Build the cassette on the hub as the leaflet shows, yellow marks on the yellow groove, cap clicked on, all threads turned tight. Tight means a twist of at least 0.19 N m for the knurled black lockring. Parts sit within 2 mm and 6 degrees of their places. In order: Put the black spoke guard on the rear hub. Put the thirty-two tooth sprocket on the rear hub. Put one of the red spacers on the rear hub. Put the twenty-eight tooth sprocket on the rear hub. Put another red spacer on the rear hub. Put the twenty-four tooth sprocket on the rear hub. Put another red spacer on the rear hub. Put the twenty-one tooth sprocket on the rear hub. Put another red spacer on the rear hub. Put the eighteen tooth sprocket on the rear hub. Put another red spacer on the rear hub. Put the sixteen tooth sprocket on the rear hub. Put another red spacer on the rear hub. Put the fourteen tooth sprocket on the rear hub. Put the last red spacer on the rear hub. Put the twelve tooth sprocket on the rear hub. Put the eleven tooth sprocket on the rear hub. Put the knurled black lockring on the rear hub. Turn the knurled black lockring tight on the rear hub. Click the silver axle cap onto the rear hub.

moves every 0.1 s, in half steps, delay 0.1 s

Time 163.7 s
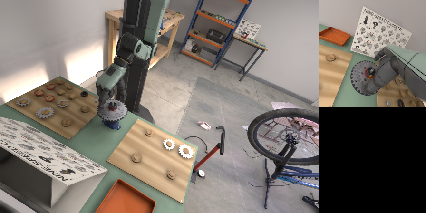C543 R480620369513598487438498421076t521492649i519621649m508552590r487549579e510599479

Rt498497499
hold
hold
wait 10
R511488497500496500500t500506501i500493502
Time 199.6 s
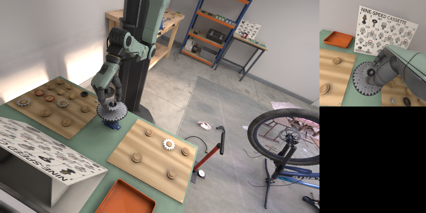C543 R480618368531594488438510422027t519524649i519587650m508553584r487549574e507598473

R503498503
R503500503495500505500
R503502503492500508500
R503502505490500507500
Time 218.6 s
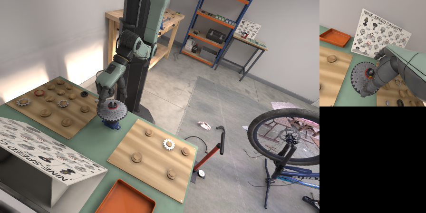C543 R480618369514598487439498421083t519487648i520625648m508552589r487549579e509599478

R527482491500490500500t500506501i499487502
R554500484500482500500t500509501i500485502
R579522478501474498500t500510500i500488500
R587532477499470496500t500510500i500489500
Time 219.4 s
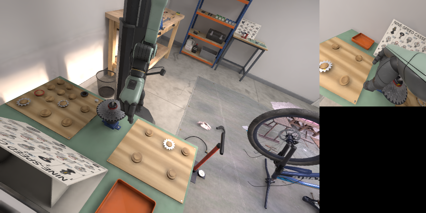C543 R512626360520598494471500404045t519510649i519595650m508552589r487549579e510599475

R590532473500468494500t500511500i500495500
R590532475500470494500t500511500i500495500
R592534476499470496500t500501500i500495500
R592534474499470496500t501513498i502481497m500500498r500500498
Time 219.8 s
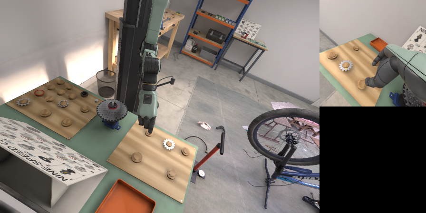C543 R529632356523597499491501400031t519521649i519589650m508552589r487549579e511598471

R590532473499470496500t500501500i500499500m500500501r500500501
R588532475499470496500t500503500m500500501r500500501
R581534477497472495500
R557536483497482495500
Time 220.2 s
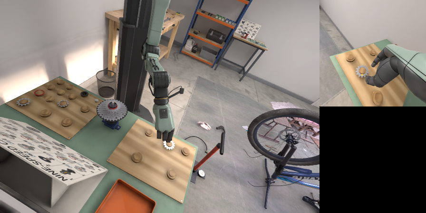C543 R549640350525597505514501401025t520525648i520585650m508552590r487549580e514597463

R529534492499490498500
R511520497
hold
R500500500
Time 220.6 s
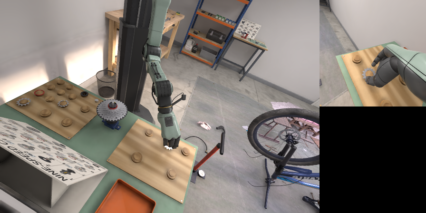C543 R556646349526596506522500402026t520525649i520587650m508552590r487549580e515596459

hold
R500502500501500498500
R500514500
R498524499501502498500
R498524499
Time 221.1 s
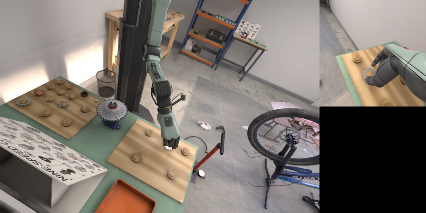C543 R556648349527596506521500402026t520525649i520587650m508552590r487549580e515596459

R498518499
hold
R500502500
hold
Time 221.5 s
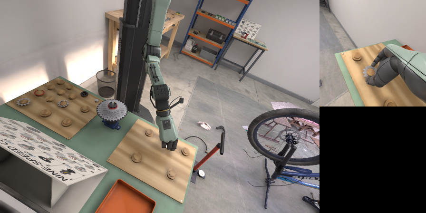C543 R555651349527596506521500402026t520525649i520587650m508552590r487549580e515596459

hold
Rt500502500i500498500
Rt500505500i500494500
hold
Rt500504500i501494500
Rt500501500i501497500
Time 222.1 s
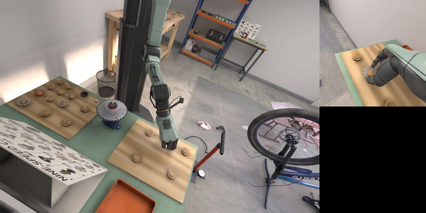C543 R555651349527596506521500402021t520528649i520583651m508552590r487549580e515596459

Rt500502500i501496499m500500498r500500498
Ri500496499m500500497r500500497
Rm500500496r500500496
Rt500503499m500500497
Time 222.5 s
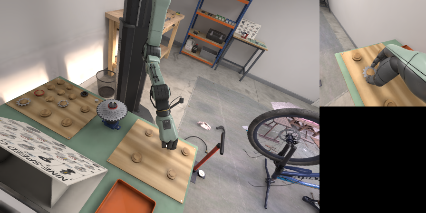C543 R555651349527596506521500402021t520527649i520582650m508552587r487549578e515596459

hold
hold
R500490500
R500478500
R500472500
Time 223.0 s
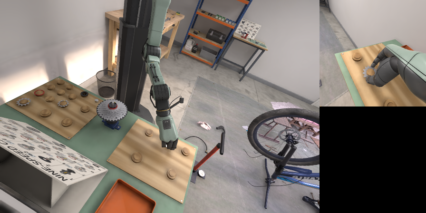C543 R555649349527596506521500402021t520527649i520582650m508552585r487549576e515596459

R500472500
R500482500
hold
hold
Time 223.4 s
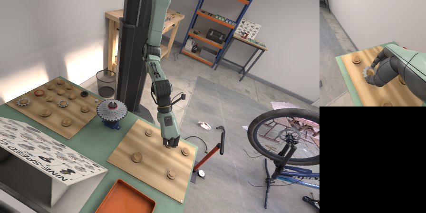C543 R555645349527596506521500402021t520527649i520582650m508552585r487549576e515596459

R489482503501504498500
R473462507502510499500
R449452513502518499500
R429450518502524499500
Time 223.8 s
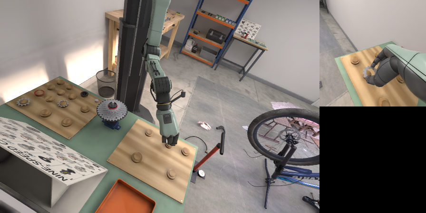C543 R553641349528596505517501401021t520527649i520582650m508552585r487549576e514596460

R419450521504526499500
R417450521504528499500
R415450522504528499500
R417450523504528499500
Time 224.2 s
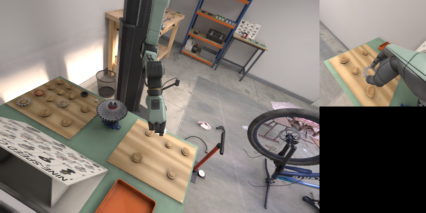C543 R536630353530595501497502400021t520527649i520582650m508552585r487549576e512598466

R417450521504528499500
R416450520504528499500
R416452520504530499500
R413456521506530500500
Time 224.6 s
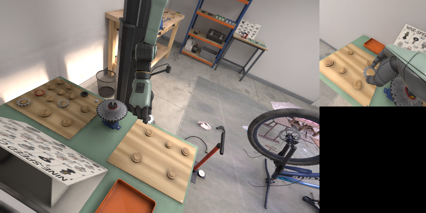C543 R517618358532595497475505403021t520527649i520582650m508552585r487549576e510598469

R411466523506528500500
R406476524504528499500
R404488523504530499500
R406496524504528499500
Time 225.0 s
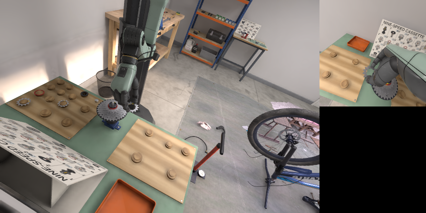C543 R495610364532594492452508413021t520527649i520582650m508552585r487549576e507598469

R422510520504522499500
R442522513504518501500
R471528507
R491528504
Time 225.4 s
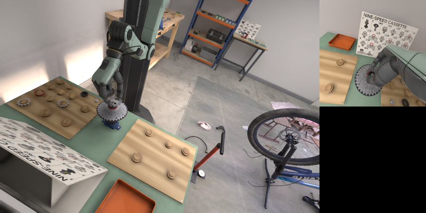C543 R480613367531594489439511422021t520527649i520582650m508552585r487549576e505598470

R499518502
R500506500
hold
hold
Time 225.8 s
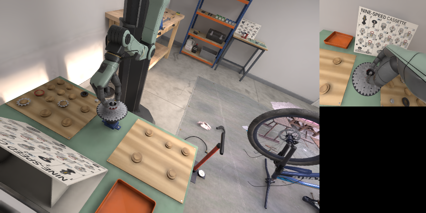C543 R479616367531595489439511422021t520527649i520582650m508552585r487549576e506598471

R502502501498502499500
R502506501
R501508502
R499506502
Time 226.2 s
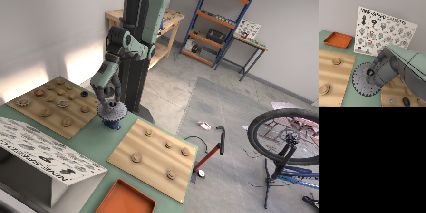C543 R479617368531594488438510422021t520527649i520582650m508552585r487549576e506598472

R499504502
R501502502
R503500503
hold
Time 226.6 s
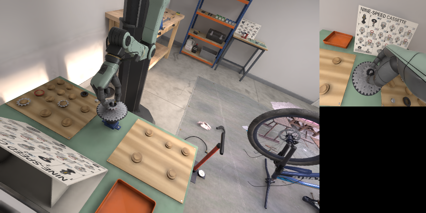C543 R479618368531594488438510422021t519527649i520582650m508552585r487549576e507598473

R503500503495500505500
R503500503490500507500
R503502503490500507500
R503502503492500508500
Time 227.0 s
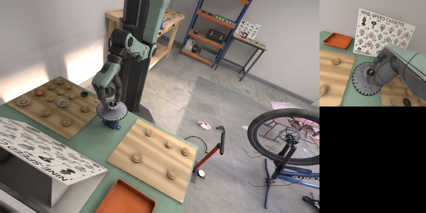C543 R480618368527595483438503422021t519527648i520583650m508552585r487549576e509599478

R501502502495500505500
R500502500
hold
hold
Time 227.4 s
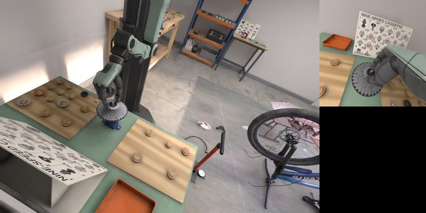C543 R480618368525595481438500422021t519527648i520583650m508552585r487549576e510599480

hold
R500502500
R500506500
R500508500
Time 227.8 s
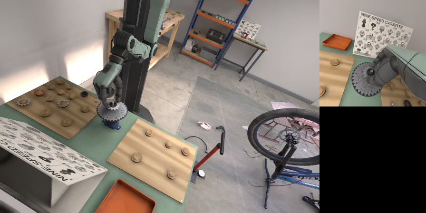C543 R480619368525595481438500422022t519527648i520582650m508552585r487549576e510599480

R500508500
hold
hold
hold
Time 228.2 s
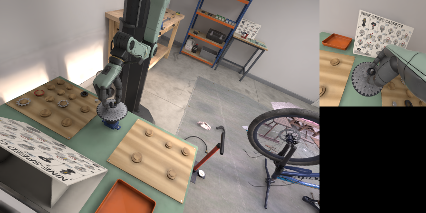C543 R480620368525595481438500422022t519527649i520582650m508552585r487549576e510599480

Rt500502500i500499500m500500499r500501499
Rt500493502i499510502m500500499
Rt500481503i499525502m500500502r500500501
Rt500469501i499538499r500499503
Rt501470498i501527498m500500503r500499504
Rt501479497i501518496m500500504r500500503
